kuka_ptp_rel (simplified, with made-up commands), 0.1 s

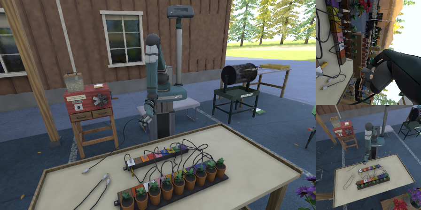R joints 22 30 144 -62 -59, 497 -203 267, 38 -72 -59, 92 36 15, 1, tips 18 35 106, 19 56 107, 7 45 63. Torso joints 792. Base. Camera 1317 -181 712, -93 10 -37, 13 99 -5

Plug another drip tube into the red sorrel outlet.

PTP_REL {A1 -0.78, A2 3.42, A3 0.02, A4 -3.10, A5 -3.24}
GRIP(0.0)
SET_thumb({thumb_x 0.0, thumb_y -3.0, thumb_z 2.1})
SET_index({index_x 0.2, index_y 3.0, index_z 2.0})
